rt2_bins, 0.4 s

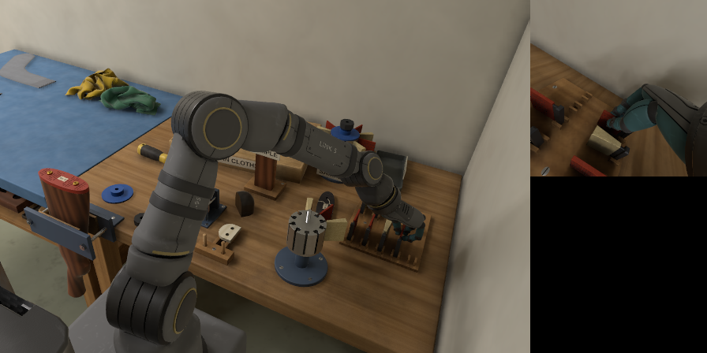R 496 -299 52, 35 0 -94, -1 -100 0, 1, tips 13 31 105, 18 44 106, 4 45 105. Base. Camera -220 -282 636, 75 32 -58, 44 -90 6

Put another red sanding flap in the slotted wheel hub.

0 127 128 149 128 128 128 255 128 130 127 128 128 128 128 128 128 128 128 128
